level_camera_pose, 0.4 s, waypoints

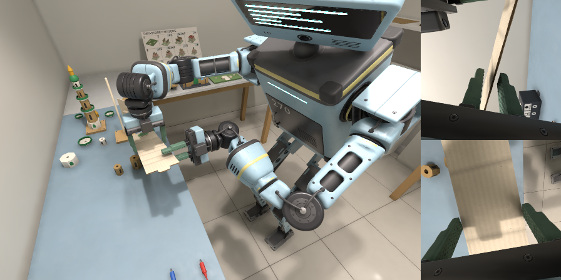R -206 458 518, 0 100 -1, 89 0 46, 89. L -129 430 431, -88 0 -47, 16 94 -30, 22. Base. Camera 626, 0 65 76, 100 0 0
R448614379500600499589500546089 L468607358412500453516594470022 B500500500

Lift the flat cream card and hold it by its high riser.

R448614380500600499589500546086 L467607357412500453516594470022
